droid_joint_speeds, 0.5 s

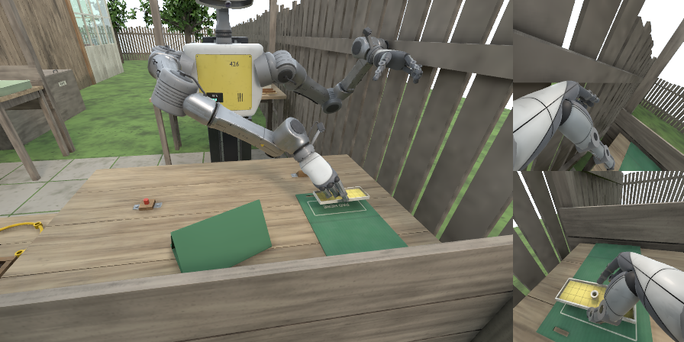R joints 91 4 -103 83 30 -42 145, 570 355 60, -10 61 -79, 99 11 -4, 33, tips 13 17 134, 17 84 135, 7 49 68, -11 46 60. L joints -32 49 83 125 -100 71 -112, 323 587 356, 82 -33 -47, -43 -90 -11, 104, tips 9 10 133, 25 -112 135, 6 -113 135, -11 -113 131. Torso joints 677. Base. Camera 1135 63 471, -86 6 -50, 7 100 1

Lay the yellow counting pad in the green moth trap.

[-0.02, -0.04, -0.01, -0.05, -0.01, 0.00, 0.02, 0.82, 0.000, 0.000, 0.000, -0.002, -0.002, 0.000, 0.000, 0.000, 0.000, 0.000, 0.000, 0.000, 0.00, -0.01, -0.01, 0.00, 0.00, -0.01, -0.01, 0.00, 0.000, 0.000, 0.000, 0.000, 0.000, 0.000, 0.000, 0.000, 0.000, 0.000, 0.000, 0.000, 0.004, 0.000, 0.000, 0.000]
